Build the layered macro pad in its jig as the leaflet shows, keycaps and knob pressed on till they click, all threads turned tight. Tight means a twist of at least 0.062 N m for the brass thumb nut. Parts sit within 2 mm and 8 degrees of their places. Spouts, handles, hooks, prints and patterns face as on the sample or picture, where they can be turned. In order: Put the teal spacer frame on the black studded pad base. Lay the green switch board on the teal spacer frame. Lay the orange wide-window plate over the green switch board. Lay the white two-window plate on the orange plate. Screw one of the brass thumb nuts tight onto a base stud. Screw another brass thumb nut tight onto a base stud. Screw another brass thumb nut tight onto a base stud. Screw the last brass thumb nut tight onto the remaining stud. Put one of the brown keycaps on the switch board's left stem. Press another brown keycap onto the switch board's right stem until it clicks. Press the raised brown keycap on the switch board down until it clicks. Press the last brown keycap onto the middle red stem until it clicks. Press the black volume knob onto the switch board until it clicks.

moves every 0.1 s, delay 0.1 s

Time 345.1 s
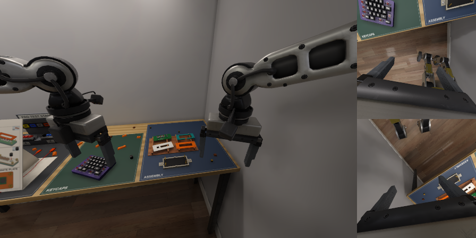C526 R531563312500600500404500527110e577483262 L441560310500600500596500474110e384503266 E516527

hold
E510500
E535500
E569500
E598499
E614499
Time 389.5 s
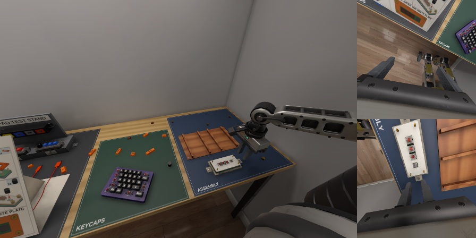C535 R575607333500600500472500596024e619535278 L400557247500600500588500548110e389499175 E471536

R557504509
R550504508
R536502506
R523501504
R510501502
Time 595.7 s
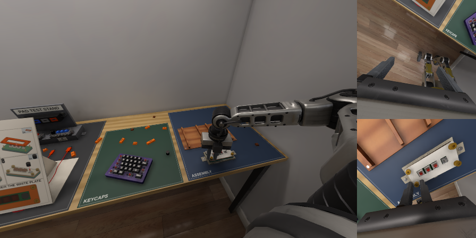C535 R536611333500600500599500515019e601535309 L400556247500600500588500548110e389500176 E471536

R500500500500441500500
R500500500500441500500e500497501
R500500500500441500500
R500500501500441500500
R500500500500441500500
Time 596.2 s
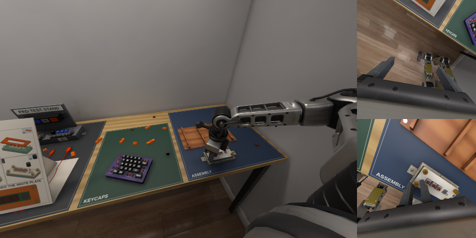C535 R536612333500600500531500595019e601535309 L400556247500600500588500548110e389500176 E471536

R500500500500441500500
R500500500499441500500
R500500500499441500500e499497502
R500500500500441500500
R500500500500441500500
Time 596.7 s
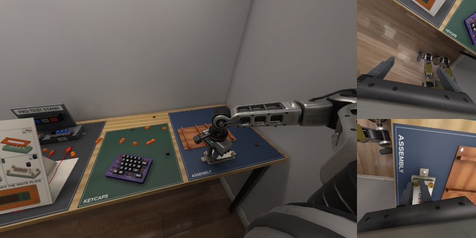C535 R536612333500600500429500571019e600535309 L400556247500600500588500548110e389500176 E471536

R500500500500441500500
R500500500500441500500
R500500500500441500500
R500500500500443500500
R500500500500453500500e500496502
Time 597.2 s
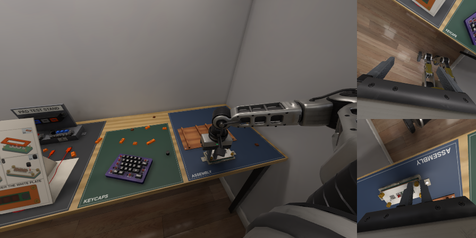C535 R536612333500600500405500469019e601535309 L400557247500600500588500548110e389500176 E471536

R500500500500466500481
R500500500500482500500
hold
R500500500500499500500
hold
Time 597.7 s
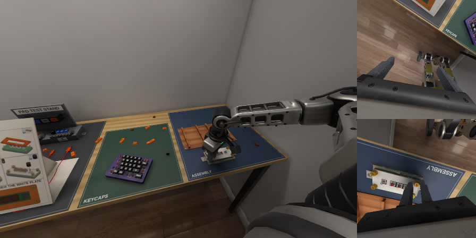C535 R536612333500600500426500433018e600534309 L400556247500600500588500548110e389500176 E471536

hold
R500500501500502500500
R500500501500513500500
R500500501500526500500
R500500501500541500500
